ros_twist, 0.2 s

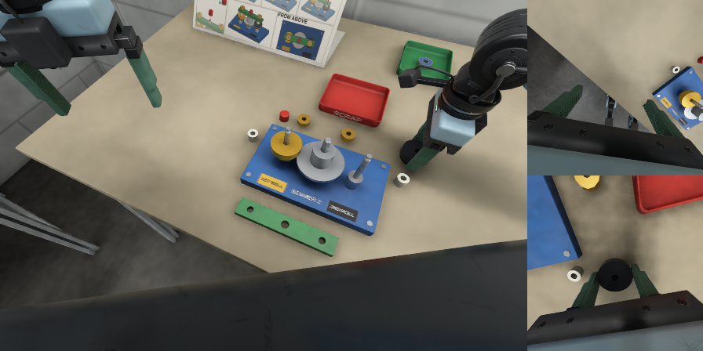R 437 -342 23, -1 -1 -100, 85 -53 0, 56. L 469 164 185, 0 0 -100, 0 -100 0, 110. Camera 202 -9 405, 50 -6 -86, -13 -99 0

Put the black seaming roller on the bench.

right_twist: {linear: {x: -0.004, y: -0.001, z: -0.030}, angular: {x: -0.01, y: 0.02, z: 0.00}}
right_gripper: {position: 0.070}
left_twist: {linear: {x: 0.000, y: 0.000, z: 0.000}, angular: {x: 0.00, y: 0.00, z: 0.00}}
left_gripper: {position: 0.110}
